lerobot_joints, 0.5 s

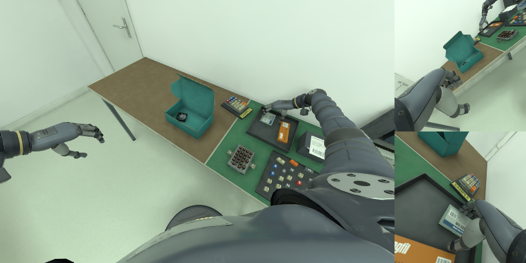R joints 39 57 -27 37 100 -72 -83, 521 -589 836, 1 2 -100, 75 67 2, 83, tips 15 -3 125, 21 96 125, 4 95 126, -12 97 122, -27 97 106. L joints -1 78 4 125 101 -54 -26, 425 269 1036, 12 -17 -98, -56 80 -21, 51, tips 15 -14 124, 21 -80 125, 4 -80 125, -13 -81 122, -27 -83 109. Torso joints 726. Base. Head -15 54. Camera 121 -19 1428, 57 -15 -81, -26 -97 0
{"right_j1.pos": 39.2, "right_j2.pos": 57.0, "right_j3.pos": -26.6, "right_j4.pos": 37.0, "right_j5.pos": 99.9, "right_j6.pos": -72.3, "right_j7.pos": -83.4, "right_grip.pos": 87, "right_thumb_x.pos": 15.3, "right_thumb_y.pos": -2.6, "right_thumb_z.pos": 124.5, "right_index_x.pos": 20.8, "right_index_y.pos": 96.0, "right_index_z.pos": 125.3, "right_middle_x.pos": 4.1, "right_middle_y.pos": 95.5, "right_middle_z.pos": 125.7, "right_ring_x.pos": -12.4, "right_ring_y.pos": 96.6, "right_ring_z.pos": 121.9, "right_little_x.pos": -27.4, "right_little_y.pos": 96.8, "right_little_z.pos": 106.2, "left_j1.pos": -0.8, "left_j2.pos": 77.5, "left_j3.pos": 4.0, "left_j4.pos": 124.8, "left_j5.pos": 101.1, "left_j6.pos": -54.4, "left_j7.pos": -26.2, "left_grip.pos": 54, "left_thumb_x.pos": 14.6, "left_thumb_y.pos": -13.9, "left_thumb_z.pos": 124.2, "left_index_x.pos": 20.9, "left_index_y.pos": -80.2, "left_index_z.pos": 125.2, "left_middle_x.pos": 3.9, "left_middle_y.pos": -80.4, "left_middle_z.pos": 125.0, "left_ring_x.pos": -12.6, "left_ring_y.pos": -80.6, "left_ring_z.pos": 121.6, "left_little_x.pos": -27.4, "left_little_y.pos": -83.0, "left_little_z.pos": 109.1, "t1.pos": 725.8, "forward.pos": 0.0, "left.pos": 0.0, "turn_left.pos": 0.0, "pan.pos": -14.9, "tilt.pos": 54.0}

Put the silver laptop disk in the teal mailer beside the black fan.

{"right_j1.pos": 40.3, "right_j2.pos": 57.7, "right_j3.pos": -30.5, "right_j4.pos": 39.5, "right_j5.pos": 101.9, "right_j6.pos": -70.7, "right_j7.pos": -80.7, "right_grip.pos": 87, "right_thumb_x.pos": 15.1, "right_thumb_y.pos": -2.6, "right_thumb_z.pos": 124.5, "right_index_x.pos": 21.4, "right_index_y.pos": 95.8, "right_index_z.pos": 125.3, "right_middle_x.pos": 4.1, "right_middle_y.pos": 95.5, "right_middle_z.pos": 125.6, "right_ring_x.pos": -12.4, "right_ring_y.pos": 96.4, "right_ring_z.pos": 121.8, "right_little_x.pos": -27.4, "right_little_y.pos": 96.4, "right_little_z.pos": 106.4, "left_j1.pos": -0.8, "left_j2.pos": 77.5, "left_j3.pos": 4.0, "left_j4.pos": 124.8, "left_j5.pos": 101.2, "left_j6.pos": -54.4, "left_j7.pos": -26.2, "left_grip.pos": 54, "left_thumb_x.pos": 14.7, "left_thumb_y.pos": -13.6, "left_thumb_z.pos": 124.2, "left_index_x.pos": 20.9, "left_index_y.pos": -80.5, "left_index_z.pos": 125.1, "left_middle_x.pos": 4.0, "left_middle_y.pos": -79.9, "left_middle_z.pos": 125.3, "left_ring_x.pos": -12.5, "left_ring_y.pos": -80.7, "left_ring_z.pos": 121.6, "left_little_x.pos": -27.5, "left_little_y.pos": -82.4, "left_little_z.pos": 109.1, "t1.pos": 725.7, "forward.pos": 0.1, "left.pos": 0.0, "turn_left.pos": 0.0, "pan.pos": -14.9, "tilt.pos": 54.0}
